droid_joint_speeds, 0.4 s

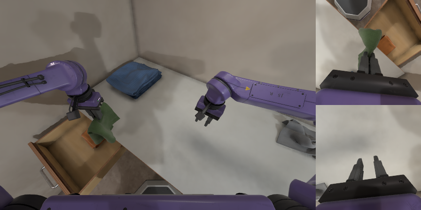R joints 118 61 68 126 71 101 -115, 403 -203 962, 0 0 -100, 56 83 0, 33. L joints 140 66 52 126 -37 -106 83, 398 254 1009, 0 0 -100, 5 100 0, 8. Torso joints 716. Base. Head 0 52. Camera 126 0 1426, 62 0 -78, 0 -100 0

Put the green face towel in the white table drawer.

[0.00, 0.00, 0.00, 0.00, 0.00, 0.00, 0.00, 0.65, 0.19, 0.54, -0.11, 0.17, 0.02, -0.45, -0.28, 0.95, 0.000, 0.000, 0.000, 0.000, 0.00, 0.00]
